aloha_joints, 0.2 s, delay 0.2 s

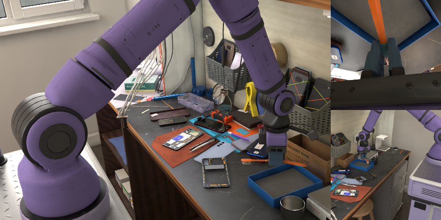R joints -6 52 -2 104 4 24 37, 832 -20 97, 1 0 -100, -59 -81 0, 11. Camera 179 -845 746, 33 85 -42, 91 -40 -9
[-0.113, 0.904, -0.040, 1.814, 0.074, 0.415, 0.647, 0.12]

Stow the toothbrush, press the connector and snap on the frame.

[-0.076, 0.996, -0.035, 1.716, 0.069, 0.420, 0.619, 0.00]
